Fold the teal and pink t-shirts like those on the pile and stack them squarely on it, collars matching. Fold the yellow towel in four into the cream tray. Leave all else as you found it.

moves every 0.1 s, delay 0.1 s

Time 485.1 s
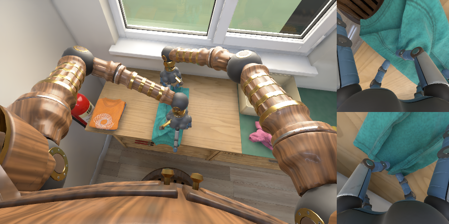C562 R510711410506600499401506516031t500475679i646500658m500525679r354500657e569595340 L520708334505600500401505516030t500524679i644500659m500475679r354500657e421601354

hold
R501497499 L500498498
R502489498500500502500 L500490496500500502500
R503482497501500504500 L500482494500499503500e507488506
R506481496501500505500 L499478491501500503500
R512484495500500504500e522491500 L494478490501500503500
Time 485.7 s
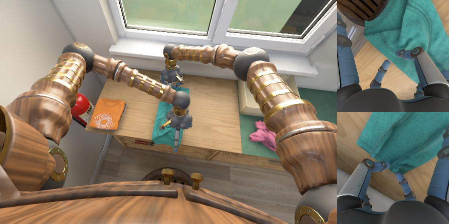C562 R511705409502600500401502516030t500475679i646500658m500524678r354500657e577591341 L519702332502600500401502516030t500524679i644500659m500475679r354500657e423597356

R524488494e527492498 L480480490500500502500
R535493491500500501500e534495496 L466483492
R538495489500499501500e537495494 L459487495500501501500
R537494489500498500500 L458490501500502501500
R533494488499497500500 L460492507499503500500
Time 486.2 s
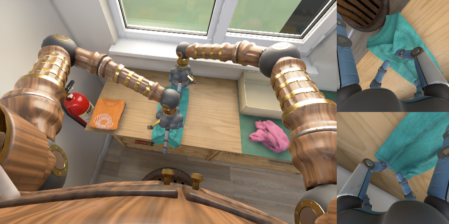C562 R526701405500600501401500515030t500475679i646500658m500524678r354500657e593586339 L504694329500600501401500517030t500524679i644500659m500475679r354500657e411590354

R529492487499496500500 L461493513499504500500
R527491486499495500500e525492492 L461495517500505501500e467473489
R526491485500495500500e523491493 L463495521500505501500
R524491485500495500500e522494492 L467495523500505501500
R522492485499495500500e520494492 L470496524500505501500
